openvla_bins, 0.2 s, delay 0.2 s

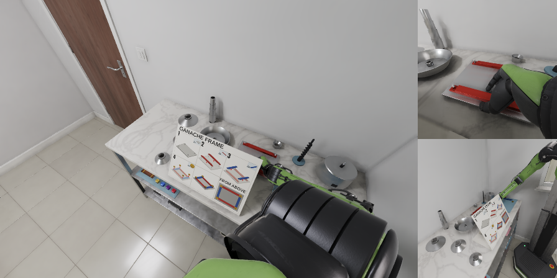R 241 152 914, -47 37 80, 49 -64 59, 19, tips 15 24 124, 15 72 125, 7 44 71, -10 40 65. Base. Head -38 48. Camera 805, 0 -67 -74

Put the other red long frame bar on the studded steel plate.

129 122 122 128 127 127 58 128 127 128 128 129 128 128 128 128 128 128 128 128 128 128 128 128
